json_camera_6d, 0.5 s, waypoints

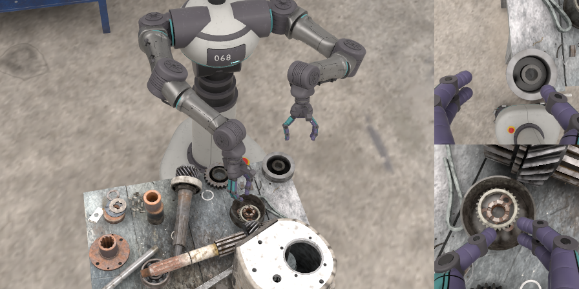R 64 126 1562, 20 87 45, -72 44 -53, 16, tips 0 -14 96, 8 14 97, -8 13 97. L 216 -22 1611, 1 88 48, -100 5 -7, 55, tips 0 34 96, 8 -33 97, -8 -33 97. Camera 1394, 3 -61 -80
{"right": {"position": [0.064, 0.126, 1.562], "rotation": [0.660, 0.221, -0.718, -0.724, 0.440, -0.531], "gripper": 0.016, "thumb": [0.000, -0.014, 0.096], "index": [0.008, 0.014, 0.097], "middle": [-0.008, 0.013, 0.097]}, "left": {"position": [0.216, -0.022, 1.611], "rotation": [0.088, 0.473, -0.877, -0.996, 0.051, -0.072], "gripper": 0.055, "thumb": [0.000, 0.034, 0.096], "index": [0.008, -0.033, 0.097], "middle": [-0.008, -0.033, 0.097]}}

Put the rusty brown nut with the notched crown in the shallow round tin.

{"right": {"position": [0.042, 0.067, 1.556], "rotation": [0.472, 0.384, -0.794, -0.865, 0.377, -0.332], "gripper": 0.045, "thumb": [0.000, -0.028, 0.096], "index": [0.008, 0.028, 0.097], "middle": [-0.008, 0.028, 0.097]}, "left": {"position": [0.216, -0.022, 1.611], "rotation": [0.087, 0.473, -0.877, -0.996, 0.052, -0.072], "gripper": 0.056, "thumb": [0.000, 0.034, 0.096], "index": [0.008, -0.032, 0.097], "middle": [-0.008, -0.034, 0.097]}}
